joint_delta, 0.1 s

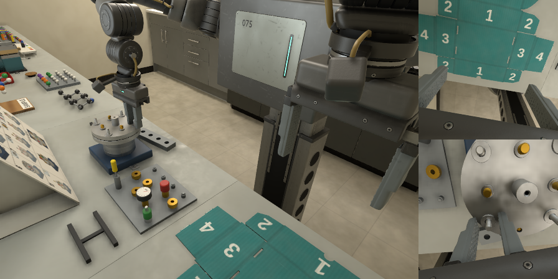R joints 112 35 -117 132 -68 5 -6, 405 -239 128, 0 0 -100, 17 -98 0, 28. L joints -26 139 40 121 -67 37 157, 424 346 323, 0 0 -100, 0 -100 0, 110. Torso joints 753. Base. Camera 697 438 517, -56 -63 -53, -76 65 3

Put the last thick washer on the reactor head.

R526494512498495534485500 L501500500500500500500500 B500500500
